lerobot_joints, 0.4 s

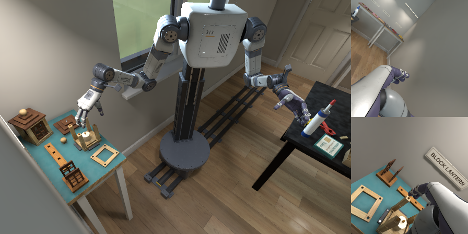R joints -12 16 61 121 24 -83 -2, 291 -613 161, 9 -9 -99, 71 -69 12, 96, tips 15 -9 124, 23 101 125, 6 103 125, -10 40 66, -21 39 60. L joints -7 23 -1 134 11 -40 99, 528 207 319, 69 -71 -13, -72 -69 -1, 96, tips 15 12 123, 21 -106 124, 4 -106 125, -13 -107 122, -28 -104 102. Torso joints 802. Base. Camera 971 -423 815, -68 21 -70, 22 97 8
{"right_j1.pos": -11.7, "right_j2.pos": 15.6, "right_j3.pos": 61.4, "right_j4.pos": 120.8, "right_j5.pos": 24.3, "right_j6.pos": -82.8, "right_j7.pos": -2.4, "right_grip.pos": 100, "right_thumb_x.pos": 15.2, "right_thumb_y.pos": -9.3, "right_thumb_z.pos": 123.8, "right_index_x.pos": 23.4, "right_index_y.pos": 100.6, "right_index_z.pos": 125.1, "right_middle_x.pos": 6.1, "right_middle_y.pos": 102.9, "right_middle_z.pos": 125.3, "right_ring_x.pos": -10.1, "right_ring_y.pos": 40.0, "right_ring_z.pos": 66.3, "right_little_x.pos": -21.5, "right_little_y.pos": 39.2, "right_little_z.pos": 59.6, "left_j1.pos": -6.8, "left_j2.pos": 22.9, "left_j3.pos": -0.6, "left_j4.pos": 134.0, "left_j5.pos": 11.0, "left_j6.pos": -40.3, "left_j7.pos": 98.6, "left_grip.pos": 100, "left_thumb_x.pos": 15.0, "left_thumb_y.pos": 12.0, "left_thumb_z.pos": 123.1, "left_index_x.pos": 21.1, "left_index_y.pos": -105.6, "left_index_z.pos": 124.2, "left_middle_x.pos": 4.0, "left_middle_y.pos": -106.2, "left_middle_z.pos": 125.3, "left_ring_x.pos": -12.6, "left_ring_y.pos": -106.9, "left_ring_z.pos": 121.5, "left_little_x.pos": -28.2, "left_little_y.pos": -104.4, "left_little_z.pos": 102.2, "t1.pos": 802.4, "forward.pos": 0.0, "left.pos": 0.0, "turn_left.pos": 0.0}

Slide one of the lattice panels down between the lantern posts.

{"right_j1.pos": -12.0, "right_j2.pos": 22.7, "right_j3.pos": 59.4, "right_j4.pos": 113.3, "right_j5.pos": 34.7, "right_j6.pos": -79.3, "right_j7.pos": -13.4, "right_grip.pos": 59, "right_thumb_x.pos": 15.4, "right_thumb_y.pos": 12.2, "right_thumb_z.pos": 124.4, "right_index_x.pos": 23.4, "right_index_y.pos": 77.9, "right_index_z.pos": 125.3, "right_middle_x.pos": 6.1, "right_middle_y.pos": 82.2, "right_middle_z.pos": 125.3, "right_ring_x.pos": -10.1, "right_ring_y.pos": 40.1, "right_ring_z.pos": 66.5, "right_little_x.pos": -21.2, "right_little_y.pos": 39.3, "right_little_z.pos": 59.6, "left_j1.pos": -6.8, "left_j2.pos": 22.9, "left_j3.pos": -0.5, "left_j4.pos": 134.0, "left_j5.pos": 11.0, "left_j6.pos": -40.3, "left_j7.pos": 98.6, "left_grip.pos": 100, "left_thumb_x.pos": 15.0, "left_thumb_y.pos": 12.0, "left_thumb_z.pos": 123.1, "left_index_x.pos": 21.1, "left_index_y.pos": -105.6, "left_index_z.pos": 124.2, "left_middle_x.pos": 4.0, "left_middle_y.pos": -106.2, "left_middle_z.pos": 125.3, "left_ring_x.pos": -12.6, "left_ring_y.pos": -106.9, "left_ring_z.pos": 121.5, "left_little_x.pos": -28.2, "left_little_y.pos": -104.4, "left_little_z.pos": 102.2, "t1.pos": 802.4, "forward.pos": 0.0, "left.pos": 0.0, "turn_left.pos": 0.0}
